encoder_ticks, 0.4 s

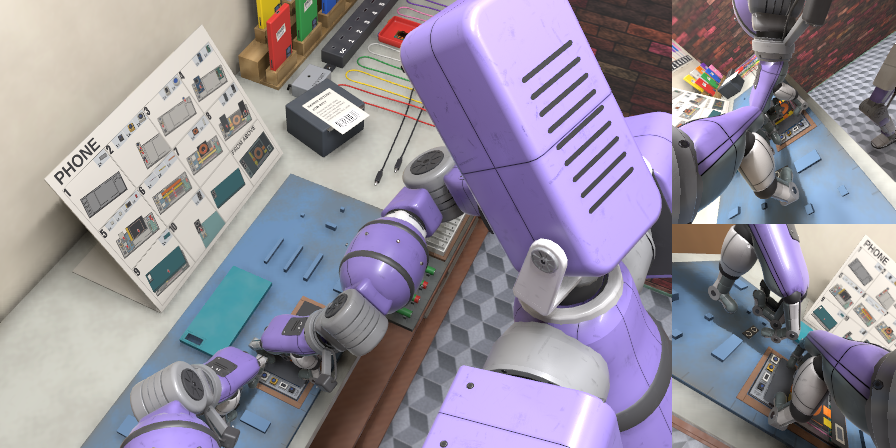R joints 78 20 -88 117 17 -95 89, 410 36 20, 0 0 -100, 100 3 0, 27, tips 17 18 107, 16 76 109, 6 44 74, -10 40 66. L joints 91 55 -86 105 101 -52 -51, 432 127 52, 0 0 -100, 0 100 0, 25, tips 16 -19 106, 16 -74 107, 6 -43 74, -10 -40 66. Torso joints 444. Base. Camera 86 478 1057, 30 -55 -78, -88 -47 0
2932,2278,1041,3374,2237,965,3063,27,17,18,107,16,76,109,6,44,74,-10,40,66,3086,2676,1073,3243,3202,1453,1467,25,16,-19,106,16,-74,107,6,-43,74,-10,-40,66,444,0,0,2048

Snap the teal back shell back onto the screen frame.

2968,2292,1066,3392,2286,953,3048,26,16,18,107,16,76,108,6,44,74,-10,40,66,3086,2676,1072,3243,3202,1453,1467,25,16,-19,106,16,-74,107,6,-43,74,-10,-40,66,444,0,0,2048
